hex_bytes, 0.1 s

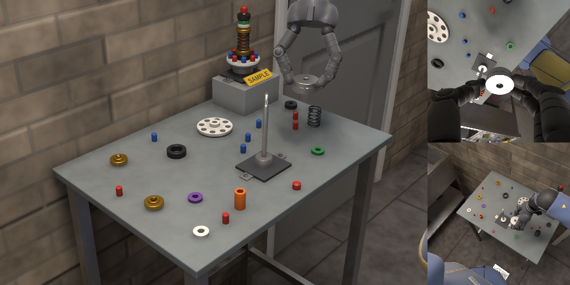R 201 484 1135, -10 93 -35, 96 -1 -28, 49, tips 0 -36 177, 15 36 178, -15 35 178. Camera 686, 0 50 87, 100 1 0

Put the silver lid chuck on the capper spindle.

7127707F4800800800C62800800800800800800800800800
